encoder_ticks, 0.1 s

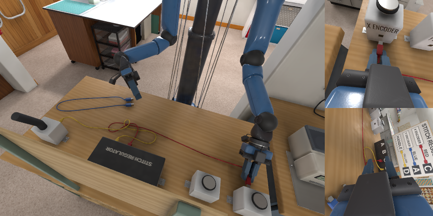R joints 41 -11 101 75 -78 -161, 470 -275 127, 78 58 -25, 35 -8 93, 36. L joints 4 20 65 15 -38 -21, 712 225 32, 73 -11 -67, -15 -99 0, 15. Torso joints 795. Base. Camera 940 -109 632, -64 -6 -77, -17 98 6
2516,1926,3200,2905,1158,220,36,2095,2272,2783,2224,1615,1811,15,795,0,0,2048

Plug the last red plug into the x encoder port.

2516,1926,3200,2905,1158,220,36,2097,2284,2777,2223,1609,1811,0,795,0,0,2048
